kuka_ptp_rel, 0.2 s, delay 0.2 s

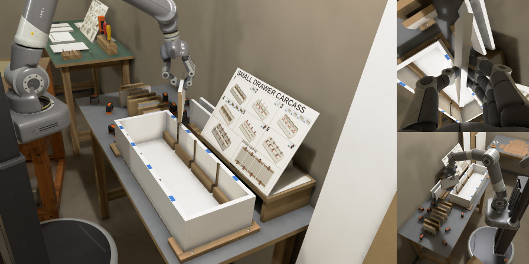R joints 4 16 -26 104 -12 57 2, 552 -265 290, 16 -17 -97, 65 -72 23, 10, tips 0 -18 175, 30 15 178, 0 15 178, -30 15 178. Torso joints 763. Base. Camera -378 -1221 835, 64 58 -50, 69 -72 5

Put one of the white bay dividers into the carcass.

PTP_REL {A1 -1.72, A2 -1.71, A3 -1.98, A4 2.31, A5 -2.38, A6 0.58, A7 8.53}
GRIP(0.0)
